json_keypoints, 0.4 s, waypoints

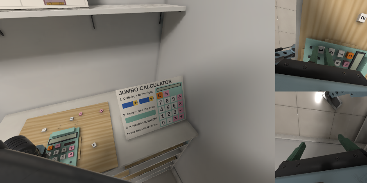R 40 -337 445, 1 0 -100, 62 79 0, 110. L 166 466 841, -6 12 -99, 87 49 1, 19. Base. Head 12 41. Camera 113 18 1438, 74 16 -66, 21 -98 0
{"right": {"points": [39.2, -337.6, 564.6, -0.4, -388.4, 444.3, 80.1, -286.3, 444.9]}, "left": {"points": [172.6, 452.1, 959.6, 182.8, 476.0, 840.8, 148.6, 456.6, 840.5]}, "base": [0.0, 0.0, 0.000], "head": [0.210, 0.715]}

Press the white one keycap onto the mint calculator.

{"right": {"points": [39.5, -337.7, 564.7, -0.1, -388.6, 444.4, 80.4, -286.5, 445.0]}, "left": {"points": [172.9, 452.3, 958.6, 189.7, 479.7, 839.8, 142.3, 452.9, 839.4]}, "base": [-0.1, 0.1, 0.000]}
